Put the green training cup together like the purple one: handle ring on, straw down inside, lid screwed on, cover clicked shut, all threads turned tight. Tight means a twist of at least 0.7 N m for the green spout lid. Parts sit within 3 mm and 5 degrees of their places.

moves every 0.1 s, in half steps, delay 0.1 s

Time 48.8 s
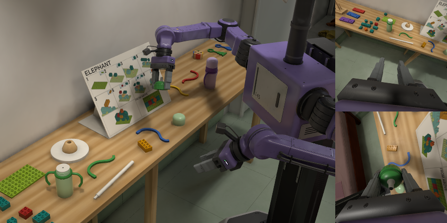C531 R500730669496584446426534558057e574693746 L532711520431564532542500591038e653687490

R463478457
R482490480
hold
R500500500498500501500
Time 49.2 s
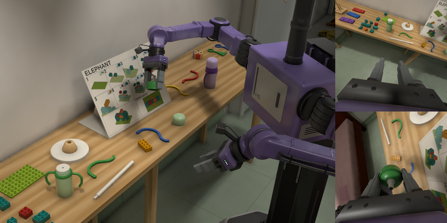C531 R494727661495581441426537556057e564691743 L532711520431564532542500591038e653687490

hold
hold
hold
B507500501
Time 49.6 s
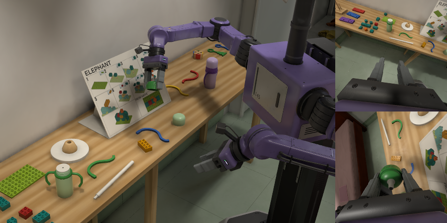C531 R494727661495580440426537556057e564691743 L532711520431564532542500591038e653687490

B518500504
B532500507
B544500510
B555501512
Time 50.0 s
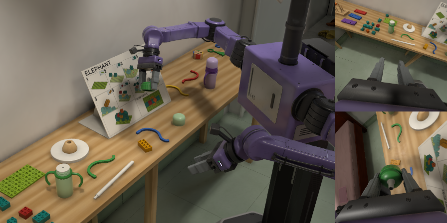C531 R486726657495580440425537555057e557691741 L526710517430564532542500591038e648687488

B562501514
B565501514
R499500498 B566501513
B565501513
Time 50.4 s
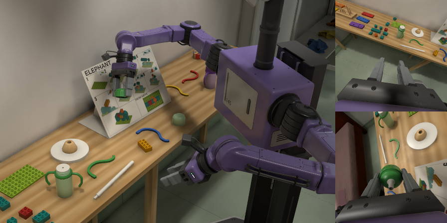C531 R461727642498580440423537552057e531691729 L506711502429564529538500592038e630687479

B560501511
B552501509
B542501508
B530500505
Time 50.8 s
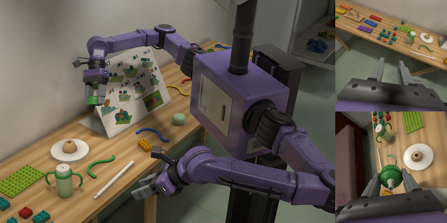C531 R438727626500580440421537550057e504691715 L488711489428565527535500594038e612687470

B517500502
hold
hold
hold
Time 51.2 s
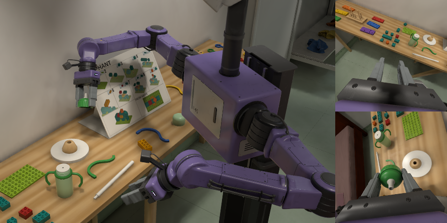C531 R432727623501580440421537549057e495691711 L483711486428565526534500594038e606687466

hold
hold
R496512476505476507500 L483518523501500504503
R495522451508452516500 L468532547503500508508
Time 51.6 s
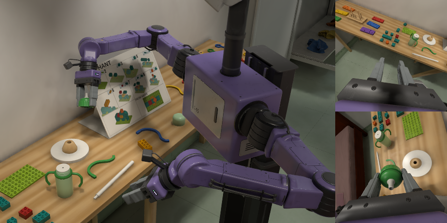C531 R433727623500580440421537549057e495691711 L483711486428564526534500594039e606687466

R492534424511426526500 L448552575504500511500
R487540409512412530500 L435564586505500515505
R486542401516404533500 L431570594506500517500
R486538401516402533500 L433570598506500517504
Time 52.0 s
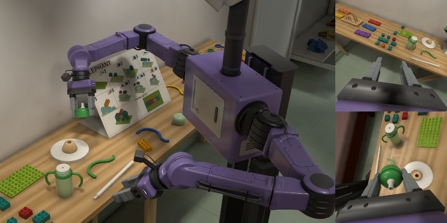C531 R431733610513585449403522512057e482687703 L474720498424559527534500594051e600687465

R487534403514402535500 L433568600506500517500
R485532403514402533500e444484426 L434568602506500517505e401536495
R481530403514402533500e427480371 L432568602509500518500
R480528401516402533500 L434568602509500518504
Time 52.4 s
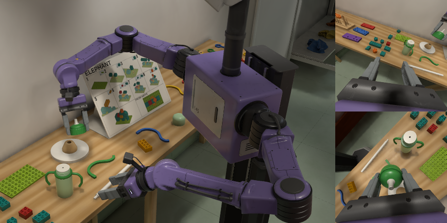C531 R429739593520592467410504456057e465683684 L463732515419551529534501594060e584689462

R478522400516400535500 L431566600509500518500
R478518402516400535500 L433568598507500519505
R476514402514400535500 L433566598507500519500
R477510404514404533500 L433568600506498517505
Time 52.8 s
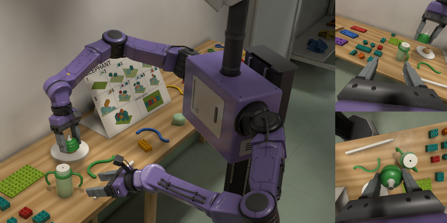C531 R425743576515598488451497413057e456679660 L451744532414541532535500594069e567704465

R479508416512416530500 L433568598506498517500
R482504432511434524500 L434566595506498517500
R488502460505460515500 L442558582505498515500
L453546565505498513500
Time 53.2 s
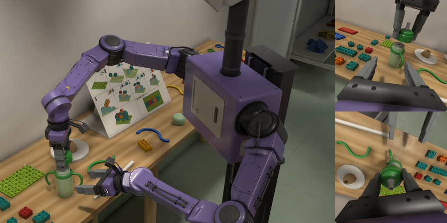C531 R422744562502600500497500400057e455676639 L439755549411531533535500594074e554724477

R497498497499494503500 L472528540
L487514517501498504503
hold
R502500499 L499500498500500500500
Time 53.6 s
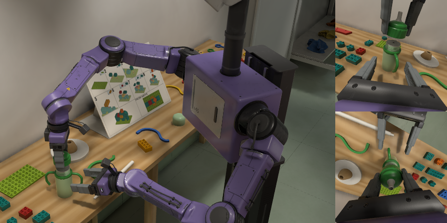C531 R421744561500600500502500400057e455675636 L435760556409526533534500594077e551734487

hold
hold
hold
hold
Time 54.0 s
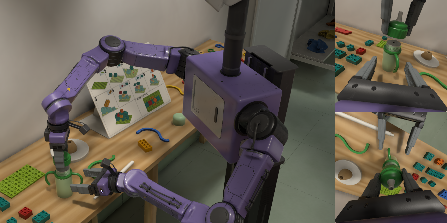C531 R421744561500600500502500400057e455675637 L435760556409526533534500594077e550734487

hold
R501500497 L483506506500500500497
R501502497 L464514513500500500494
L447520519
L442522521
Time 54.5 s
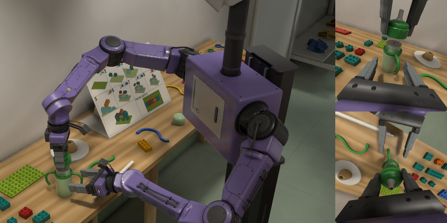C531 R421745561500600500502500400057e455675636 L431762557409526533534500594071e549734489

L443520520
L451516517
L462510513498498501500
L472506510
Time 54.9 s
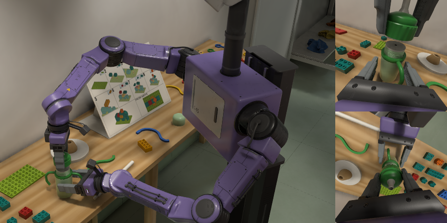C531 R421745561500600500502500400057e455675636 L422765561409526533534500594071e541735497

L483504506
hold
hold
L500498500501500502460
